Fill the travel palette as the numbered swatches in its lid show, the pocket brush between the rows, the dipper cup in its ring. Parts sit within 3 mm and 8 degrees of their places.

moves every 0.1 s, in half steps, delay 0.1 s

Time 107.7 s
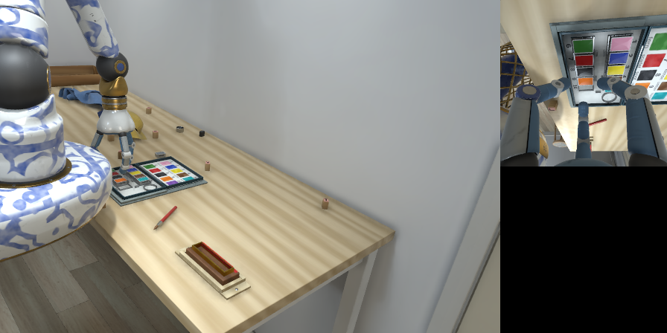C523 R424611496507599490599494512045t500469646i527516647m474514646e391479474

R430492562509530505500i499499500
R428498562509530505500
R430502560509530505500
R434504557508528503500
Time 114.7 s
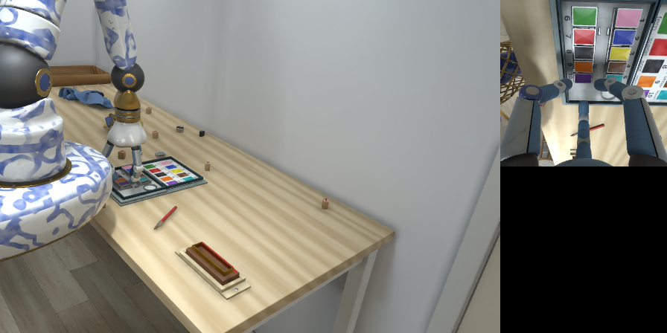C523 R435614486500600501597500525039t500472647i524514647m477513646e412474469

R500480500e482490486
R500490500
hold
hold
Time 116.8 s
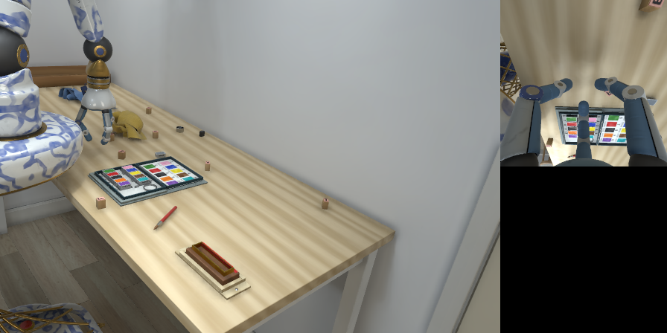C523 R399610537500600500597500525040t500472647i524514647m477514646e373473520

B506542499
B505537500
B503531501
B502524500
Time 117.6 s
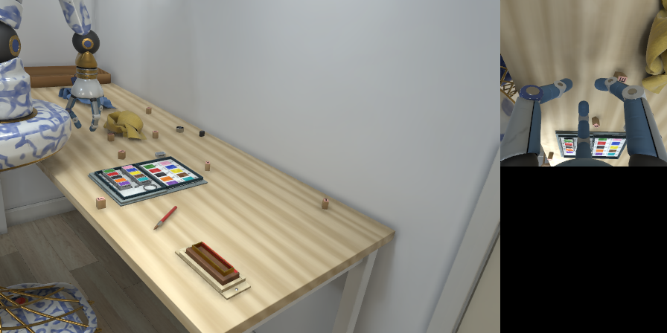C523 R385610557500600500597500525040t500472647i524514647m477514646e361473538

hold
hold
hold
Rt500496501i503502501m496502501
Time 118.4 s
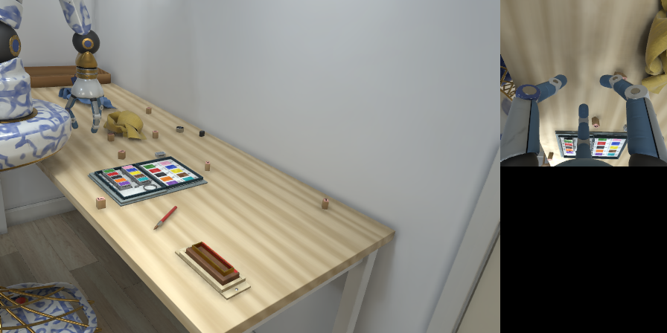C523 R386610557500600500597500525086t500449651i545526652m456526651e361473538

Rt500478496
Rt500489497i509505497
Rt500494498m497502499
hold
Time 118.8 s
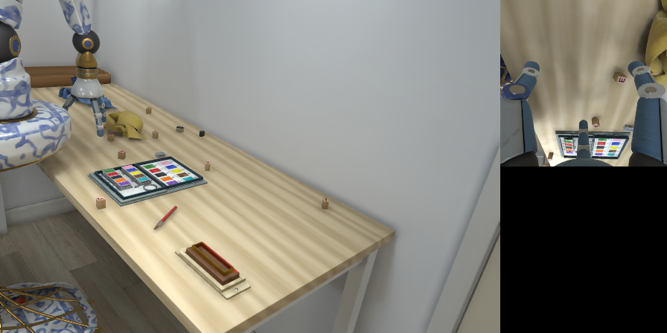C523 R386610557500600500597500525142t500418647i570540647m429540647e361473538

Rt500502500m501500500
R510500495500504500500t500508500i495497500m506497500
R523500488500508500500t500513500i490494500m511494500
R538500480500514500500t500511500i490495500m510494500
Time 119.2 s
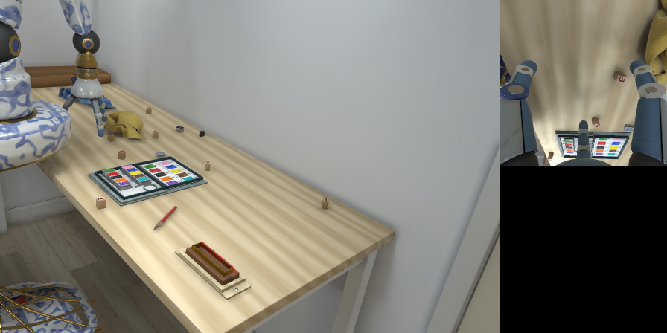C523 R387610556500600500597500523140t500422647i568539647m433539647e362473538

R553500472500520500500t500509500i491495500m509495500
R569500463500526500500t500506500i491495500m510494500
R580500454500530500500t500505500i491495500m510494500
R585498447500532500500t500505500i491495500m509495500
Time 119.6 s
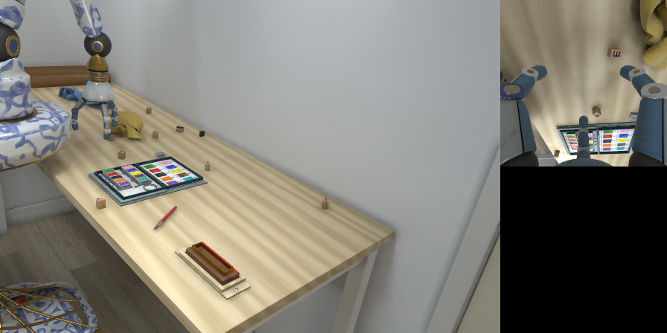C523 R400610549499600500600501506113t500434647i556532647m445532647e372474536

R587498443500534498500t500507500i491495500m510495500
R584500435498536498500t500508500i491495500m510494500
R580502433498534500500t500508500i491495500m510494500
R577500430500534498500t500508499i491494498m510494495
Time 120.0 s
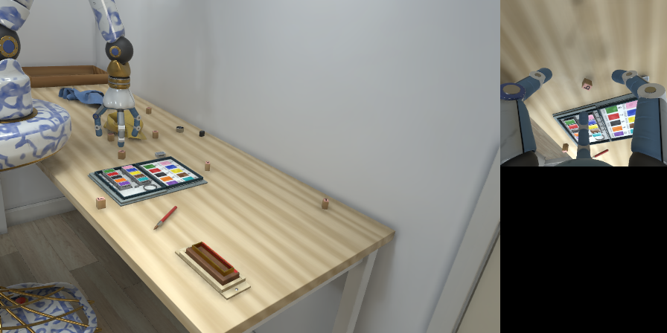C523 R419610536499600500598501480091t500442647i545526647m457525647e384476534

R575500424500534498500t500508500i490494494m510494491e549516487
R568500421500534498500t500508500i490494490m510494488
R566500419498536498500t500509499i489494488m510494490
R562500415498534500500t500511493i490494491m510494494
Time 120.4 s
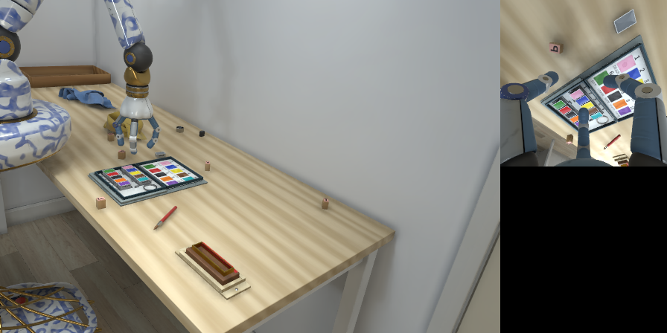C523 R435610519500600501589501455065t500452647i533519640m470517637e395480530

R557500412500534500500t500512489i490494495m509495497
R551500408500534498500t500512488i491495498m506497499
R547500407498534498500t500511492i495497499m505497499
R545500407498534500500t500509496i496498500m503498500
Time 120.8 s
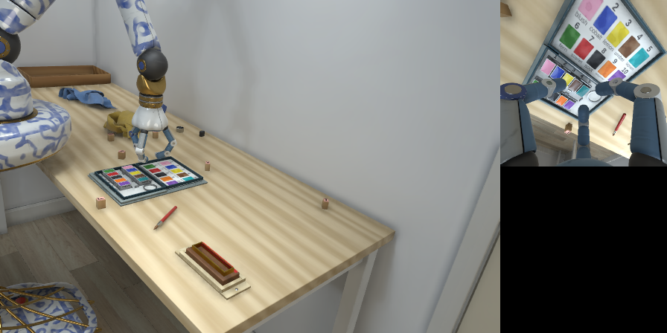C523 R447610500500600501574501433038t500467635i521512633m479512633e407484523

R540500403500534500500t500507499e547528471
R536500402500534498500t500505499i498499500
R532500400498536498500t500504500
R528502401498534500500t500503499i499499499m501499499
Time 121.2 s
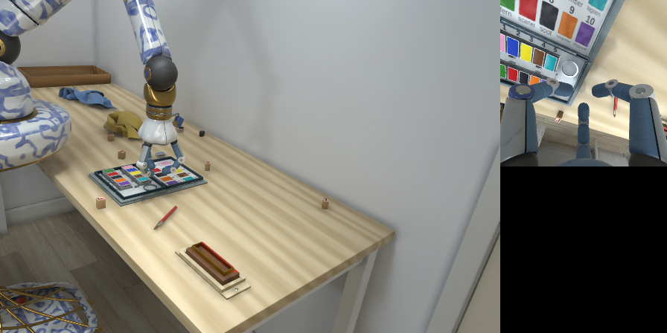C523 R456610478500600500554501416029t500476633i519511633m482511633e417491515

R526504403500532500500t500503500i498499499m502499499
R521514415500530498500i500499500m501500500
R515530436500526498500i498499499m502499499
R510538461498520498500i501501500m499501500
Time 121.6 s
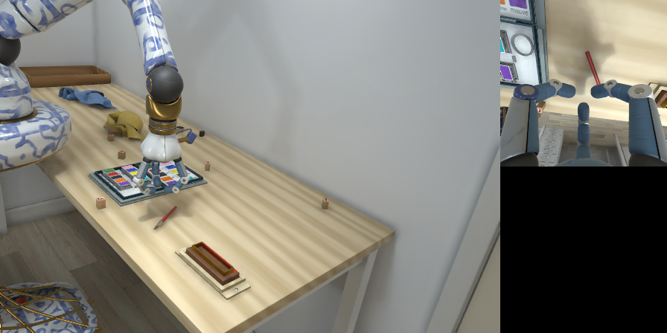C523 R462613458500600501533501405025t500479632i518510632m483510632e426498505

R506536481498514498500
R501524494i501501501
R500510500500502500500m499500501
hold
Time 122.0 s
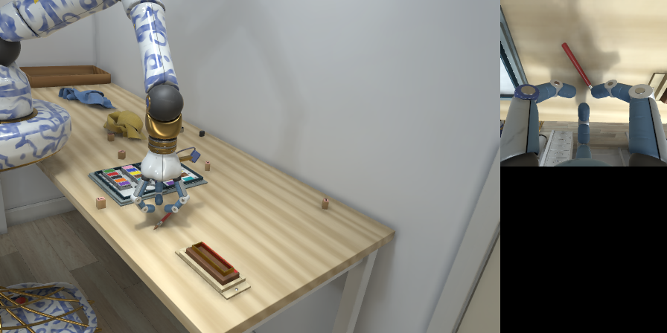C523 R463619454500600500524500403026t500479632i518511632m482511632e429503503

hold
R502514500
R506528497
R506530495
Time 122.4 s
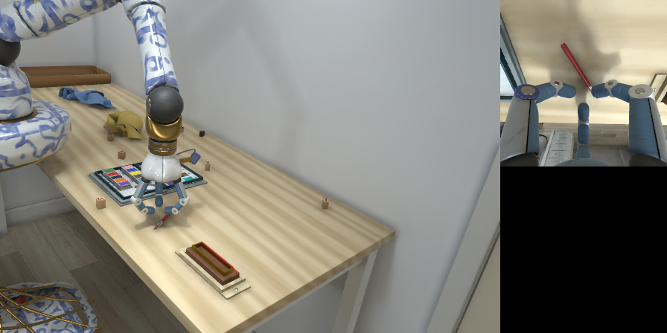C523 R463621454500600500524500403026t500479632i518511633m481510633e430505502

R502524498500500498500
R500516500
R500512500
hold
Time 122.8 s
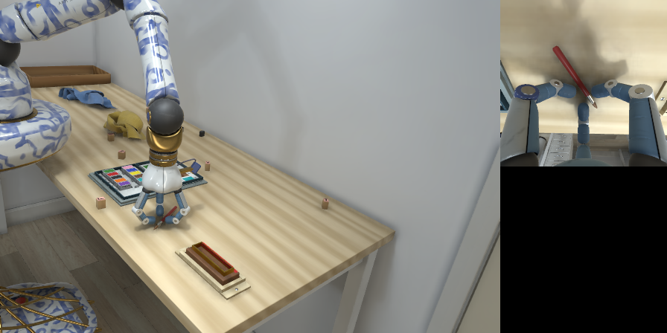C523 R464626454500600500524500403026t500479632i518511633m481510633e431507501

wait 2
R500500500
hold
R500502500t500505500i496497500m505498500
hold
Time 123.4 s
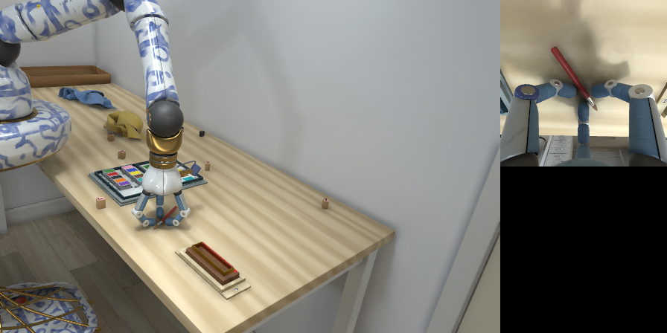C523 R464627454500600500524500403026t500479632i518511633m482510633e431508501

Ri495497500m505497500
Rt500504500i495497500m505497500
Rt500504500i495498500m505497500
Rt500504500i495497500m505497500
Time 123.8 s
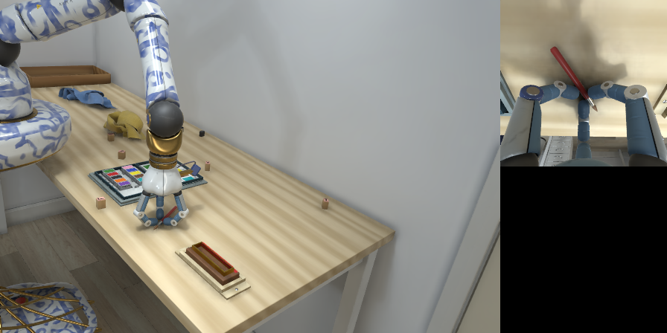C523 R464627454500600500524500403013t500485633i513507633m487507633e431508501

Rt500504500i500500499m505497499
Rt500505500i500500499m505497499
Rt500505500m506498499
Rt500505500m505498500
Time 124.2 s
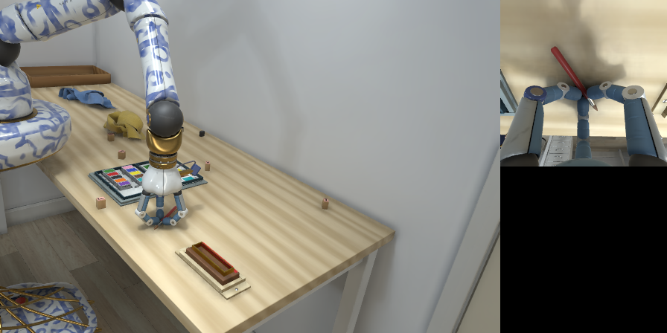C523 R464627454500600500524500403007t500490633i513508633m492504633e431507501

Rt500505499
R500502500t500502498i497498498m503499498
Rt500503496i494496496m505498495
hold
Rt500504497i493496496m506497496
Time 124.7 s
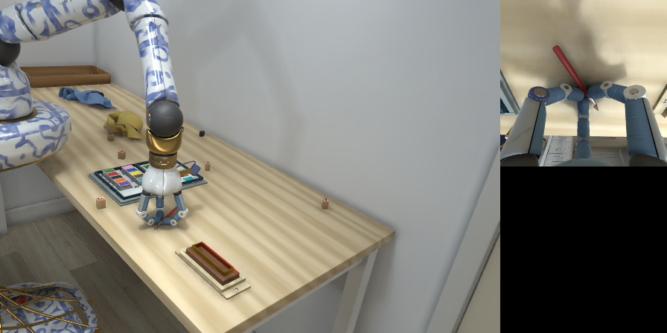C523 R464627454500600500524500403005t500492633i513507633m493503633e431508501

R500500500t500503499i495497498m505498498
hold
Rt500503498m505498497
Ri494497497
R500492500t500504497m506497496
R500478500
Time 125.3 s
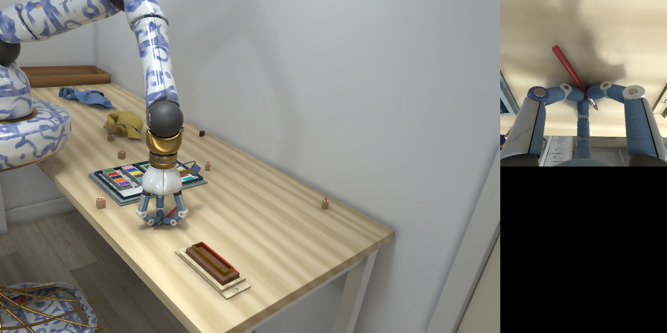C523 R464626454500600500524500403005t500491633i513507633m493503633e431507501

R498460504498494500500t500503498i496497497m505498497
R493444511496482500500
R481440528496470502500
R463446552494460503500i495497497
